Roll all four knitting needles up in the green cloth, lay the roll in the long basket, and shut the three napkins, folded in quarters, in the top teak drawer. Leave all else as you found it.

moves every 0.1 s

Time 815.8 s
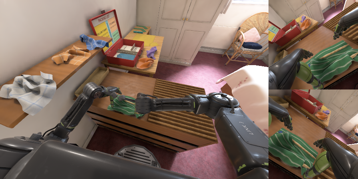C550 R506630328487599504524500597096t515488623i521606624m504606625r487607622l472602603e583577295 L469631340511599492465497406096t515512623i521396625m504394625r488394621l472399604e409617272 E512550

R521497497502497500500e521493493 L519505504493499506500
R523497497502496500500e525491491 L521505505493499507500
R524497497503496499500e525493489 L522505505492499507500
R525496497503497499500e525494487 L522506505491499507500
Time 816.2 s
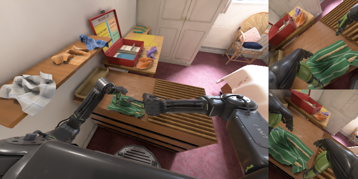C550 R514629328487599506520497598096t515488623i521606624m504606625r487607622l472603603e593574291 L476633341503598483467485407096t515512623i521396625m504394625r488394621l472399604e419617283 E512550

R525496497502497500500e526493485 L522507505491499507500
R524497498502497500500e524493485 L520508505492500507500
R522498499502497500500 L518508504493500506500
R518498499 L514507503494499505500
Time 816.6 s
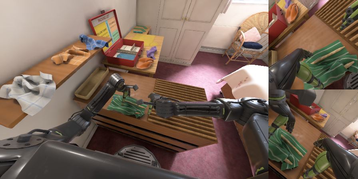C550 R525628327487599510515492599096t515488623i521606624m504606625r487607622l472603603e603571285 L485637343492595468471467410096t515512623i521396625m504394625r488394621l472399604e430615292 E512550

R514498499501498499500 L511507502496499503500
R509498500 L507508500497500502500
R506499501 L503509499
R505499502 L501509499499500500500
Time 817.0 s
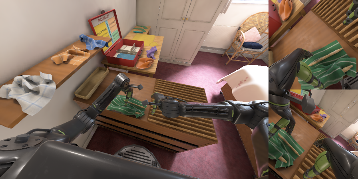C550 R530628327487599510513491599096t515488623i521606624m504606625r487607622l472603603e607570281 L489641344488592463472462412096t515512623i521396625m504394625r488394621l472399604e434615294 E512550

R505499502 L501510499499500500500
R504499502 L501510499499500500500
R503499502 L500510499499500500500
R503499501 L500508499499500500500
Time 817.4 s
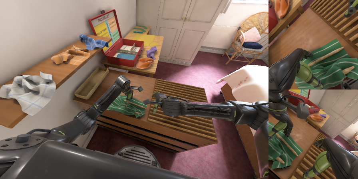C550 R532628329487599510513492599096t515488623i521606624m504606625r487607622l472603603e609569280 L489646344488592462473460413096t515512623i521396625m504394625r488394621l472399604e435616293 E512550

L500504499
L500502500
R500499500 L501502501
R500499500 L502502504m501498500
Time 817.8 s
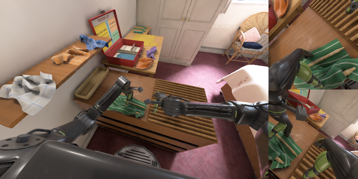C550 R532628329487599510513491599096t515488623i521606624m504606625r487607622l472603603e609569280 L490647344488592462473460413096t515512623i521396625m503396625r488394621l472399604e435616293 E512550

L503501507
L503501511m501494500
L504501513
L505501515500500500500m500492499
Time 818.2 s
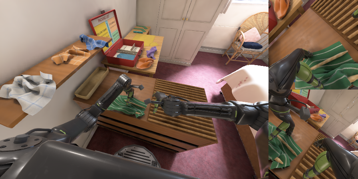C550 R533628329487599510513492599096t515488623i521606624m504606625r487607622l472603603e609569280 L491647349488592462473460413096t515512623i521396625m505398626r488394621l472399604e438614296 E512550

L505501516m500491499
L505501517m500491499
L505501517500500500500m500491499
L505502517m499491499
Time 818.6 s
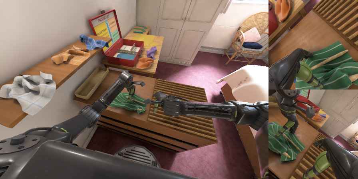C550 R533628329487599510513491599096t515488623i521606624m504606625r487607622l472603603e609569280 L494647357488592463473461412096t515512623i521396625m505396626r488394621l472399604e442611300 E512550

L504502516
R500499501 L504502515m499491498e506490511
R500499503 L504502515500500500500m500491498e502488513
R501499506 L504502516m500491498e503487513
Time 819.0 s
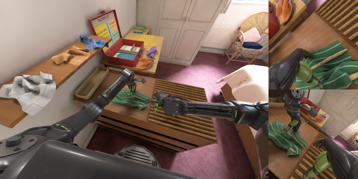C550 R533628330487599510513492599096t515488623i521606624m504606625r487607622l472603603e609569280 L496647364488592464473462412096t515512623i521396625m504394625r488394621l472399604e444607305 E512550

R503499509 L504502516m500492499
R504498512 L505502517500500499500
R505499514e501495501 L505502517
R504499515e500495502 L505502517
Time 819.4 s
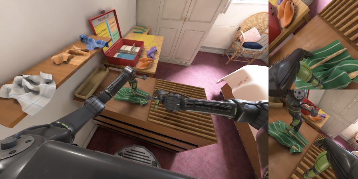C550 R534627334487599510513492599096t515488623i521606624m504606625r487607622l472603603e609568281 L498647371489593464472463411096t515512623i521396625m504392625r488394621l472399604e448602309 E512550

R504499516e499497502 L505503516
R504499515e499497502 L504503514500500500500m500495500
R504499513 L503503511
R503499510 L501502508500500500500
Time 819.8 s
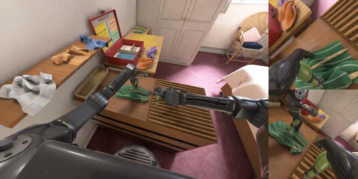C550 R536628341487599510513492599096t515488623i521606624m504606625r487607622l472603603e609566282 L500647378489593465472464411096t515512623i521396625m504393625r488394621l472399604e453597313 E512550

R502499506 L501502505500500500500m500494499
R501499503 L499500502501500500500
L498496500
L497489499501500499500
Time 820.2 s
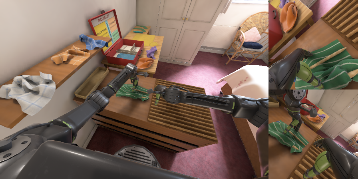C550 R537628343487599510513492599096t515488623i521606624m504606625r487607622l472603603e608566281 L500647380489594467472465411096t515512623i521396625m504389625r488394621l472399604e453597313 E512550

L497482499502500499500m500501500
L496482498503500499500m500505500
L497485499m500505501
L498490499
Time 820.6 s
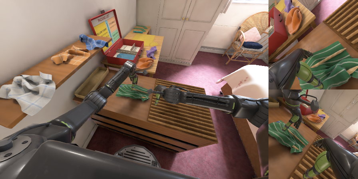C550 R537628343487599510513492599096t515488623i521606624m504606625r487607622l472603603e609566281 L499641379490595470472469409096t515512623i521396625m504392625r488394621l472399604e450597313 E512550

hold
L499498499
L499499499501500500500
hold
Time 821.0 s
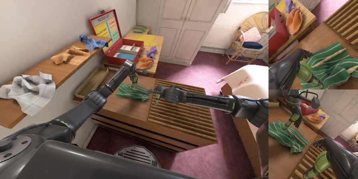C550 R537628343487599510513492599096t515488623i521606624m504606625r487607622l472603603e608566281 L499639380490595470472469409096t515512623i521396625m504393626r488394621l472399604e450597313 E512550

hold
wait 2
R498499499
hold
hold
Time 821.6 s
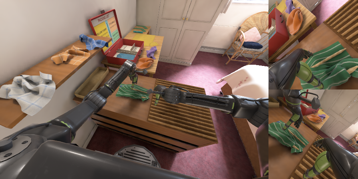C550 R536628343487599510513492599096t515488623i521606624m504606625r487607622l472603603e608566281 L499640380490595471472469409096t515512623i521396625m504393626r488394621l472399604e450597313 E512550

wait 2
L499499499
R500499500
hold
Le506502498
Le514507494
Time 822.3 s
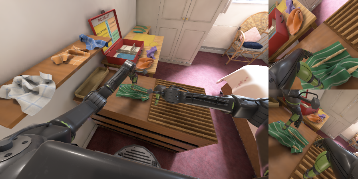C550 R537628343487599510513492599096t515488623i521606624m504606625r487607622l472603603e608566281 L499640380490595471472469409096t515512623i521396625m504393626r488394621l472399604e450598312 E512550

L500499499e519508492
Le519507492
L500499499500500500500e520506492
Le520505492
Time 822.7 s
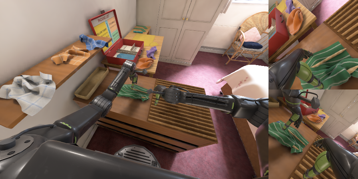C550 R537628343487599510513492599096t515488623i521606624m504606625r487607622l472603603e608566281 L499640380491595471472469409096t515512623i521396625m504393626r488394621l472399604e458602308 E512550

Le518503493
hold
L499499499
hold
hold
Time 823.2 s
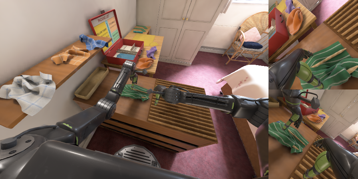C550 R537628343487599510513492599096t515488623i521606624m504606625r487607622l472603603e608566281 L499640380491595470472469409096t515512623i521396625m504393626r488394621l472399604e463603306 E512550

hold
hold
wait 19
R497501501500501500500t500502501i500498501m500498500r500498500l499500500 L494497499501500499500i501500500r500502500l500498499
R494503503t500504501i500496501m500496500r500496500l500499501 L489496498502500499500t500493502i500503501m500502500r500504500l499500500e489505498
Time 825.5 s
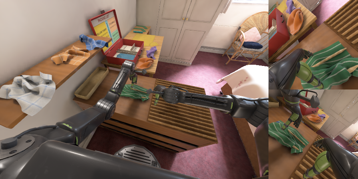C550 R536628343487599510513492599096t515488623i521606624m504606625r487606622l472602603e608567282 L498639380491595471471470409096t515512623i521396625m504393626r488394621l472399604e462603306 E512550

R492504505500502500500 L485496498503500499500t500496501m500505499l500501500e481506499
R491504506499502500500t500504501i500496500m500496500r500496500l500498501 L483495498503500498500t500489503i500506502m500505500r500504500l500503501e477506499
R490505506499502499500i500498500 L481494498503500498500t500498500i500501500l500499500e475506499
R490506507499503499500t500503500i500498500m500499500r500496500l500498501 L480494497503500498500t500497499i500501499m500506500r500505500l500502502e473505498
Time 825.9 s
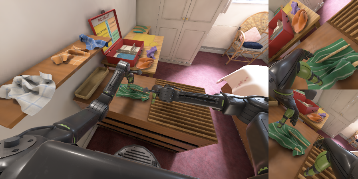C550 R533632345488599509516493598092t515493624i521600625m504601625r487601622l472600605e604569285 L491638378494597476471475407089t515504625i521402626m504399625r488400621l472399604e453607303 E512550

R490506507499503499500t500507501i500497501m500499500 L480493497504500498500t500500499i500501499m500505500l500500501e471503497
R490506507499502500500t500504500i500496500m500495500r500496500 L479493497504499497500i500503499m500505500r500505500l500503501e471503496
R489507507499502500500t500509502i500494501m500496501l500498501 L479494496504499497500t500499500i500502500m500501500l500503502e475504494
R490507507499502499500t500502500i500497500m500495500r500497500l500499500 L479495496504500498500t500490501i500505501m500503500r500504500l500505502
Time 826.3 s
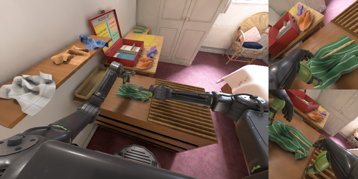C550 R528634350489599507520495598079t515501625i521594626m504597626r487596622l472598605e598570289 L482635378497598482471482406083t515502625i521404625m504404625r488405621l472403606e440608303 E512550

R491507507499502499500t500506500i500498500m500498500r500498500l500497502 L479494497504500498500t500496500i500504500m500504500
R493508505499502500500t500514500i500494501m500497500r500496500l500496502 L480496496504500498500t500498499m500505500r500504500l501504502
R494507504499502500500t500500499i500499500r500497500 L482496496505500498500t500499499i500502499m500504500
R495507503t500509500i500493500m500494500 L482497496505500499500t500497500i500504500m500505500r500504500l500504502
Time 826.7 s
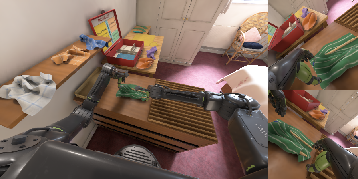C550 R525638352490599506523497597069t515508625i521591626m504593625r487593622l472594607e592573292 L473634377500599489470490405072t515497624i521409625m504410625r488410621l473408608e433611298 E512550

R496508502500501499500t500492499i500501499m500498500 L483499495505500499500t500495500i500503500m500502500l500503501
R498509502499501499500 L484501494505500499500t500485500i500508501m500504500r500504500l500504501
R498510501499501500500 L485502494505500499500t500495500i500503500m500502500l500502500
R498511501499501500500i500502500m500501500e494503502 L484503494506500499500t501486499i500509500m500507500r500504500l500503500
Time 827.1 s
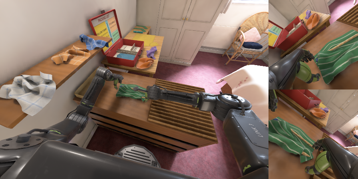C550 R524643353491599504524498597074t515502624i521591625m504591625r487592622l472594608e589575293 L466635375502600497470498405057t515487625i521416626m504414625r488414621l472413609e427614292 E512550

R498511501 L484505493506500499500t500499500i500500499m500501500
R498510501499500500500 L485505493506500499500t500491499i500504500m500503500r500504500l500503500
R499510500 L487505493506500500500t499506500i500499500m500502500
R500509501500501500500 L488505494505500500500t500504500i500502500m500504500r499503500l500503500
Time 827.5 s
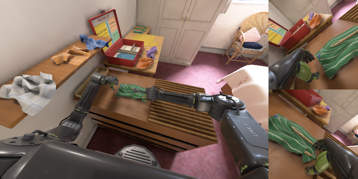C550 R523648354491600503525500597075t515502624i521592626m504592625r487592622l472594608e587577293 L460638373503600506470507405050t515483624i521419625m504418625r488418621l472416609e421616284 E512550

R500507500500501500500 L491504495504500500500m500503500
R500505499 L493502496503500500500t500501500
R500502499 L496500497r500501500
hold
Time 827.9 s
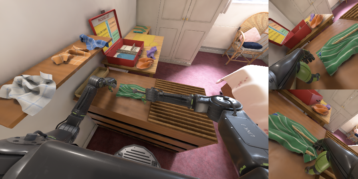C550 R523650354491600503525500597075t515502624i521592626m504592625r487592622l472594608e586579293 L457639372503599510470510405050t515486624i521420625m504420625r487420621l472418609e418617280 E512550

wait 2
L501499499
L502499499
hold
L501499499
hold
R501499499
hold
R501499499t500506500i500496500m500495500r500495500l500496502 L501499499
